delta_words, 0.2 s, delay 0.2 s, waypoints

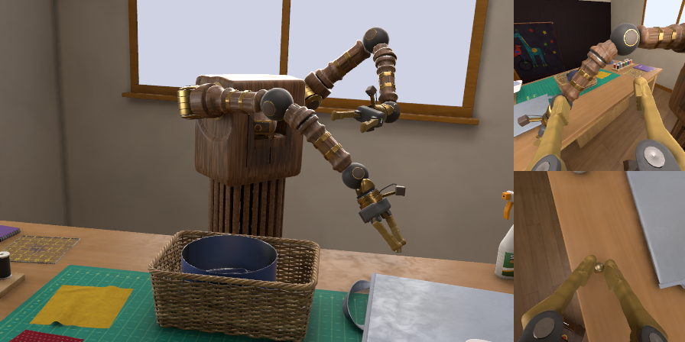R 388 502 1250, 52 76 -39, -60 1 -80, 12. L 288 222 1526, -75 7 -66, -66 -18 73, 100. Camera 1414, 1 25 97, 100 -3 0

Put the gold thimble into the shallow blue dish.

R left 85 up 43 near 58 tipaway 1 cw 9 tipleft 1 close 4 L near 1 tipaway 0
